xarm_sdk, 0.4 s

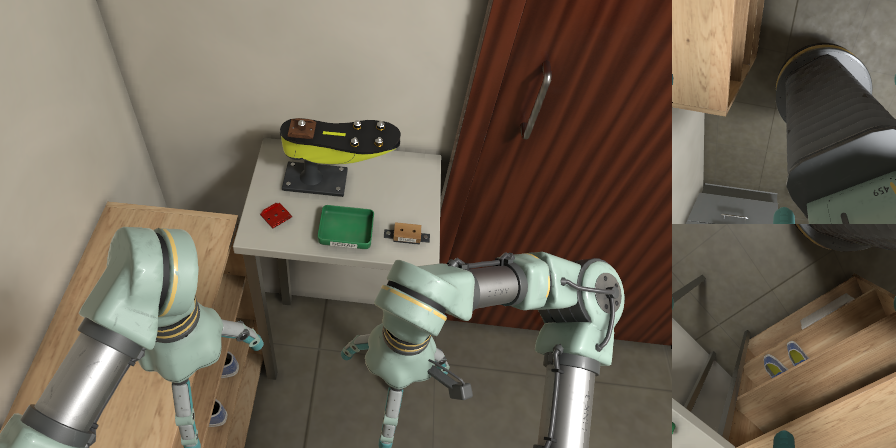R 342 -232 258, -2 5 -100, 24 97 4, 142, tips 0 -82 147, 71 41 147, -71 41 147. L 453 -1 383, 0 0 -100, 0 -100 0, 142, tips 0 82 147, 71 -41 147, -71 -41 147. Base. Camera 125 28 1069, 50 -35 -79, -57 -82 1
right.set_servo_cartesian([342.1, -232.2, 257.8, 177.5, -1.7, 166.1])
right.set_gripper_position(850)
right.move_thumb(0.0, -81.8, 146.7)
right.move_index(70.7, 40.8, 146.7)
right.move_middle(-70.7, 40.8, 146.7)
left.set_servo_cartesian([452.8, -1.2, 383.4, -179.9, 0.1, 0.1])
left.set_gripper_position(850)
left.move_thumb(0.0, 82.0, 146.6)
left.move_index(71.1, -41.0, 146.5)
left.move_middle(-71.1, -41.0, 146.5)
base.move(0.0, 0.0, 0.0)

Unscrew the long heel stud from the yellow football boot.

right.set_servo_cartesian([342.5, -228.0, 260.9, 179.8, -0.2, 166.2])
left.set_servo_cartesian([453.0, -1.4, 383.5, -180.0, 0.0, 0.1])
